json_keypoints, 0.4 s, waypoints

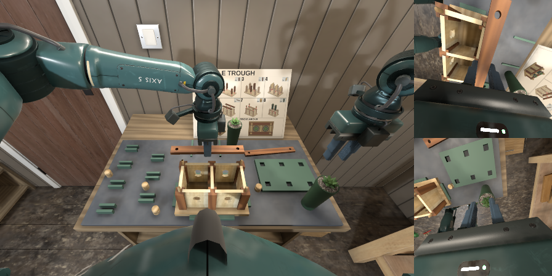R 378 -326 230, -1 0 -100, 0 -100 0, 28. L 435 -1 188, 0 -1 -100, 100 2 0, 25. Base. Head 0 45. Camera 111 0 556, 71 0 -71, 0 -100 0
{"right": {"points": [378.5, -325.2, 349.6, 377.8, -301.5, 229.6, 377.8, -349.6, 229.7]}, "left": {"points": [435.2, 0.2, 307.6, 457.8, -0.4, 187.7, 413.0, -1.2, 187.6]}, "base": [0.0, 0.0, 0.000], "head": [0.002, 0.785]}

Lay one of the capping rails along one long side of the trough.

{"right": {"points": [378.2, -325.1, 350.1, 377.6, -301.4, 230.0, 377.7, -349.5, 230.2]}, "left": {"points": [420.8, -14.0, 291.1, 430.5, -14.6, 171.1, 410.4, -14.9, 171.1]}, "base": [-0.3, 0.2, 0.000]}
